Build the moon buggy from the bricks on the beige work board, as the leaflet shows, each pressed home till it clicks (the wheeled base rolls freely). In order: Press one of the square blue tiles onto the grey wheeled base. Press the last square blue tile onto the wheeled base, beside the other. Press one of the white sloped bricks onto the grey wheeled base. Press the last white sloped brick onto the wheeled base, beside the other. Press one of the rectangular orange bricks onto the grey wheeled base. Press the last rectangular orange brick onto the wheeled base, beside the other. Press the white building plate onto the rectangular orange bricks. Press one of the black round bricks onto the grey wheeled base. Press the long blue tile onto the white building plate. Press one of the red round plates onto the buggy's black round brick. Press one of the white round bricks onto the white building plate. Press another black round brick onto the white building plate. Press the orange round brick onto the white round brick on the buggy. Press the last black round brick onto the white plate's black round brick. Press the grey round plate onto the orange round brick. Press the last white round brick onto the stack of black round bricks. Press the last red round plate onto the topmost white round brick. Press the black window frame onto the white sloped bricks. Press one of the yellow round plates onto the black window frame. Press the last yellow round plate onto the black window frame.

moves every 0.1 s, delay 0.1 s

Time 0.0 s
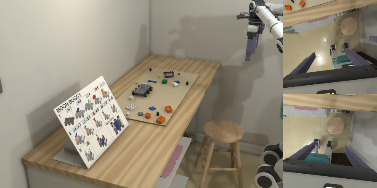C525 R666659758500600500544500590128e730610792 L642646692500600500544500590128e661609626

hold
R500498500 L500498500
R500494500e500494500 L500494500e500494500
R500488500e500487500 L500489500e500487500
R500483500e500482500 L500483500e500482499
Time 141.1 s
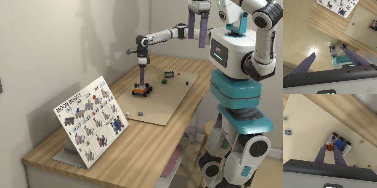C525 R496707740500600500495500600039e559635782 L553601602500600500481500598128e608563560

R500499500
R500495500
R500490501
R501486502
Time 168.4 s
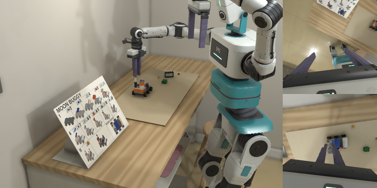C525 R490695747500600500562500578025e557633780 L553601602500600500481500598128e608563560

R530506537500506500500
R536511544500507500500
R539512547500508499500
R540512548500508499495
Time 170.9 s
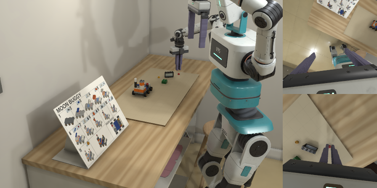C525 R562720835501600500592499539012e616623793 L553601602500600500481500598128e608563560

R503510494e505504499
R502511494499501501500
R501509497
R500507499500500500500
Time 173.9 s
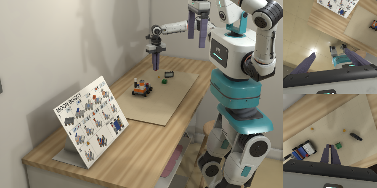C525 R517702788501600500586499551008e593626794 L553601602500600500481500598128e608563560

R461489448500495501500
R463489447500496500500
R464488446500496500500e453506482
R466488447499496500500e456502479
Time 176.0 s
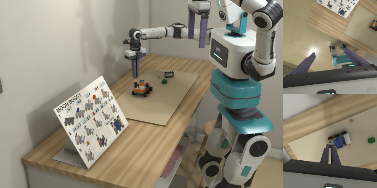C525 R486697742500600500579500562008e552634777 L553601602500600500481500598128e608563560

hold
hold
hold
hold
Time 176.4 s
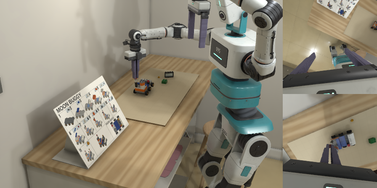C525 R486698742500600500579500562008e552634777 L553601602500600500481500598128e608563560

hold
hold
hold
R500502500
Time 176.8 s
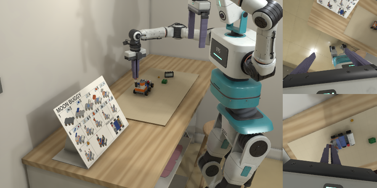C525 R486698742500600500579500562008e552634777 L553601602500600500481500598128e608563560

hold
hold
hold
hold
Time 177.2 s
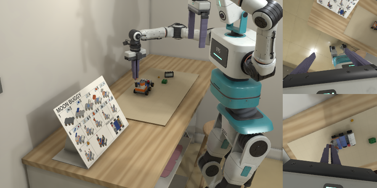C525 R486698742500600500579500562008e552634777 L553601602500600500481500598128e608563560

R500501500
hold
R500502500
R500503500
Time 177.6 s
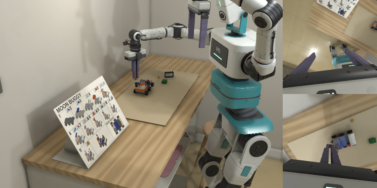C525 R486698742500600500579500562008e552634777 L553601602500600500481500598128e608563560

hold
hold
hold
hold
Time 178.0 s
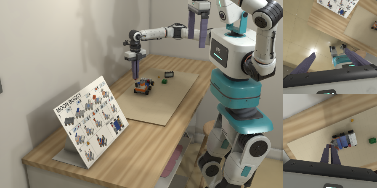C525 R486699742500600500579500562008e552634777 L553601602500600500481500598128e608563560

hold
hold
hold
R500500500
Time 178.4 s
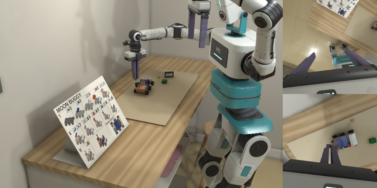C525 R486699742500600500579500562008e552634777 L553601602500600500481500598128e608563560

R500499501
R500498501
R500498500
hold
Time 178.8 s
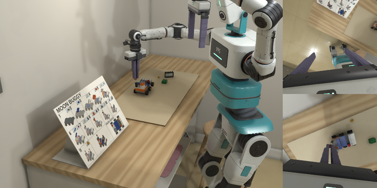C525 R486698742500600500579500562008e553634777 L553601602500600500481500598128e608563560

R500499500
R500499500
R500499500
hold
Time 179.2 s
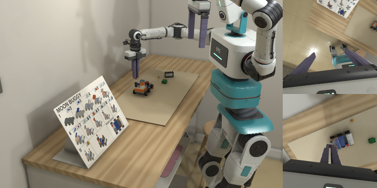C525 R486697742500600500579500562008e553634777 L553601602500600500481500598128e608563560

R500500500
hold
R500500500
hold
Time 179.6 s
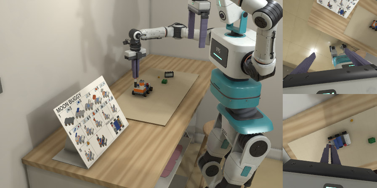C525 R486697742500600500579500562008e553634777 L553601602500600500481500598128e608563560

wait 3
R500501500
R500502500
R500503500
hold
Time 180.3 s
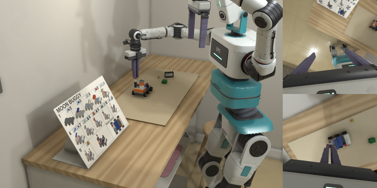C525 R486697742500600500579500562008e553634777 L553601602500600500481500598128e608563560

hold
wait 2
R500503500
hold
hold
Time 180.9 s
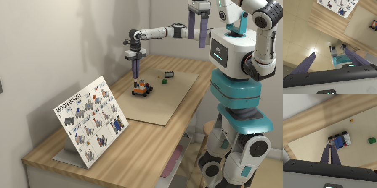C525 R486698742500600500579500562008e553634777 L553601602500600500481500598128e608563560

hold
R500501501
R500500501500500500509
hold
